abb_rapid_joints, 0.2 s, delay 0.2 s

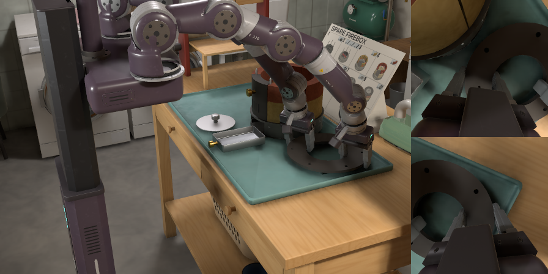R joints 10 86 18 34 22 31 -59, 622 -245 30, 24 16 -96, 53 -85 -1, 61. L joints -37 89 9 40 -26 39 89, 526 -91 30, 24 16 -96, 53 -85 -1, 61. Torso joints 919. Base. Camera -237 -1363 792, 30 84 -45, 93 -35 -4
T_ROB_R: MoveAbsJ [10.0,85.7,17.7,34.5,21.8,31.4,-59.5], vmax, fine, tool0;
T_ROB_R: g_MoveTo 60.7;
T_ROB_L: MoveAbsJ [-37.4,89.3,9.4,39.8,-25.6,38.5,89.3], vmax, fine, tool0;
T_ROB_L: g_MoveTo 60.6;
Set_torso [919.1];
Set_base [0.0,0.0,0.0];

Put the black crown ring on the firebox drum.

T_ROB_R: MoveAbsJ [10.0,72.8,22.8,42.9,22.2,30.3,-60.2], vmax, fine, tool0;
T_ROB_R: g_MoveTo 50.1;
T_ROB_L: MoveAbsJ [-37.6,76.7,13.9,49.2,-27.0,37.3,91.1], vmax, fine, tool0;
T_ROB_L: g_MoveTo 50.4;
